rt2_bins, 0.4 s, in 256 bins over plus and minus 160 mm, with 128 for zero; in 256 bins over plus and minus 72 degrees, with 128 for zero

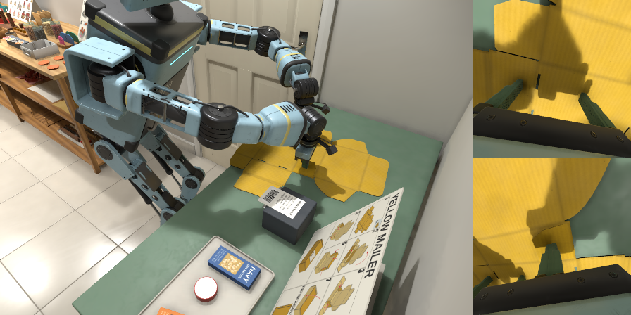R 620 -46 20, 4 19 -98, -20 -96 -20, 0. L 571 132 15, 0 0 -100, -19 -98 0, 110. Base. Camera 626 -886 715, -23 74 -64, 96 29 0

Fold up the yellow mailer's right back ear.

0 127 133 181 128 127 100 255 128 128 128 128 128 128 0 128 128 128
